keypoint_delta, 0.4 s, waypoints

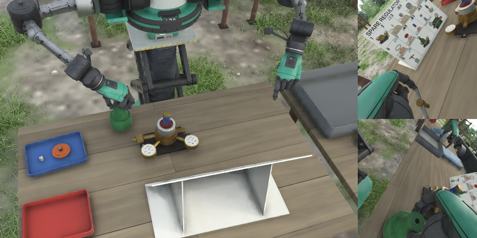R -172 877 792, -1 100 0, 99 1 11, 32, tips 15 22 124, 24 69 126, 6 68 125, -10 43 56, -22 42 51. L 382 840 857, 0 100 1, 32 -1 95, 43, tips 15 -8 125, 15 -85 125, 6 -45 63, -10 -43 56, -22 -42 51. Base. Camera 982, 3 76 64, 100 -4 0

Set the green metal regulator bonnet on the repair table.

R500502500515500501486499498t502521495i499488497m500491497r500500499l500500500 L500500500496500486505500515t501487500i502513500m500500500r500500500l501501500 B500500500
